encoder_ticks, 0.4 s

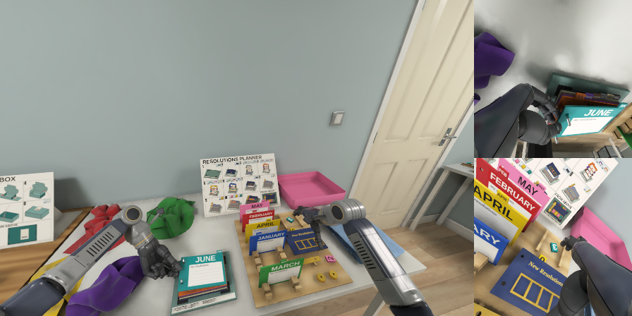R joints 69 50 -57 92 46 -79 0, 523 -397 75, 0 0 -100, 100 0 0, 96, tips 15 -36 106, 21 130 107, 4 130 108, -12 131 105, -30 123 86. L joints 32 69 -77 54 104 -101 80, 484 104 64, -57 -79 -22, -6 -23 97, 4, tips 15 -37 124, 24 -57 125, 7 -56 126, -10 -43 56, -22 -41 51. Torso joints 480. Base. Head -12 24. Camera 124 -20 615, 89 -19 -41, -21 -98 0
2837,2619,1399,3095,2572,1149,2047,96,15,-36,106,21,130,107,4,130,108,-12,131,105,-30,123,86,2409,2830,1173,2663,3229,900,2961,4,15,-37,124,24,-57,125,7,-56,126,-10,-43,56,-22,-41,51,480,0,0,2048,1911,2322

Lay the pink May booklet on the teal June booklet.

2837,2619,1399,3096,2573,1148,2047,96,15,-37,106,21,130,107,4,130,108,-12,131,105,-30,125,83,2478,2878,1209,2766,3212,942,2926,12,15,-33,124,24,-60,126,7,-61,126,-10,-41,62,-22,-40,54,479,0,0,2048,1911,2321
